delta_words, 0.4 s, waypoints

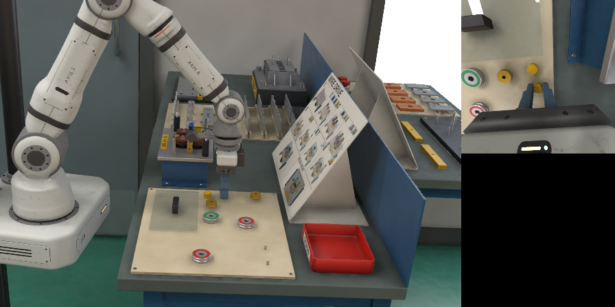R 25 671 1371, 0 100 -1, -3 1 100, 19. Base. Camera 685, 2 38 92, 100 -6 0

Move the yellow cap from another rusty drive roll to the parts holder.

R left 1 down 2 away 1 tipaway 0 open 10 B500500500
